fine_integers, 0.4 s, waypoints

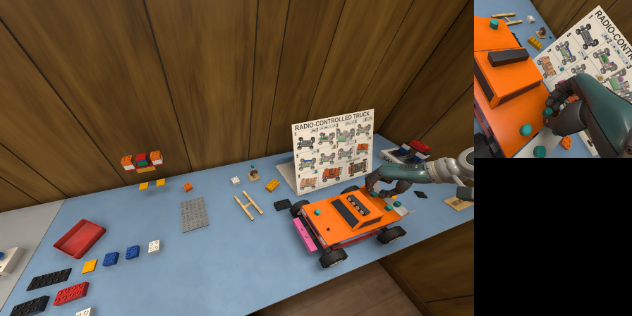R 535 -375 959, 1 3 -100, 52 85 3, 15, tips 15 31 124, 24 61 125, 6 61 126, -9 40 59, -22 40 53. Base. Camera 134 12 1398, 72 16 -67, 21 -98 0
53488,-37492,95907,8536,30199,499,1453,1485,3121,12445,2364,6070,12530,600,6078,12566,-947,3964,5877,-2175,4013,5333,0,0,0

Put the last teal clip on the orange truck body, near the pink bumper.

53459,-37484,95861,8534,30205,494,2728,1490,2524,12450,2340,6734,12530,600,6795,12560,-942,4055,6436,-2075,3913,5733,4,-12,3
